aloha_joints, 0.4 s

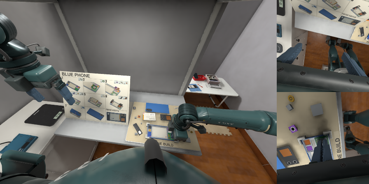R joints 72 45 -100 122 -113 78 -10, 337 -150 33, 0 0 -100, -100 0 0, 3. L joints 102 83 -73 131 -69 110 -127, 290 324 306, 1 0 -100, 0 -100 0, 110. Torso joints 468. Base. Camera 112 10 542, 73 9 -68, 13 -99 0
[1.785, 1.447, -1.270, 2.290, -1.197, 1.923, -2.225, 1.00, 1.263, 0.788, -1.744, 2.135, -1.973, 1.364, -0.166, 0.03, 0.468, 0.000, 0.000, 0.000]

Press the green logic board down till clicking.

[1.785, 1.447, -1.270, 2.290, -1.197, 1.923, -2.225, 1.00, 1.253, 0.789, -1.748, 2.131, -1.984, 1.358, -0.159, 0.06, 0.468, 0.000, 0.000, 0.000]
